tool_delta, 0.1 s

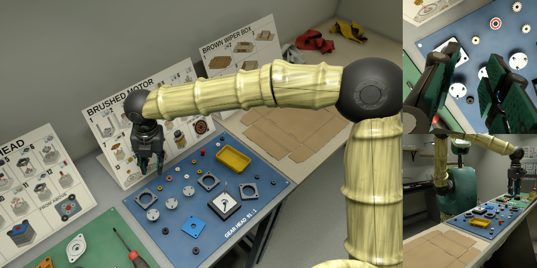R -138 741 549, 0 100 -1, 100 0 -2, 33. Camera 890, 1 74 67, 100 -1 0

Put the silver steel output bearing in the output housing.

R523514536500501509500
